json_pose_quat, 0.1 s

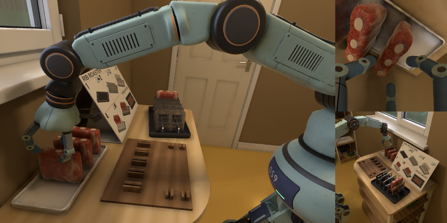R 733 63 120, 28 -6 -96, 4 100 -5, 60, tips 0 -38 147, 32 19 147, -33 19 146. Base. Camera 445 455 435, -1 -92 -40, -99 -4 10
{"arm": {"position": [0.733, 0.063, 0.120], "rotation": [0.144, 0.016, 0.989, -0.029], "gripper": 0.060, "thumb": [0.000, -0.038, 0.147], "index": [0.032, 0.019, 0.147], "middle": [-0.033, 0.019, 0.146]}, "base": [0.000, 0.000, 0.000]}

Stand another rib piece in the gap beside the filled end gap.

{"arm": {"position": [0.732, 0.064, 0.101], "gripper": 0.059, "thumb": [0.000, -0.039, 0.147], "index": [0.032, 0.019, 0.146]}}
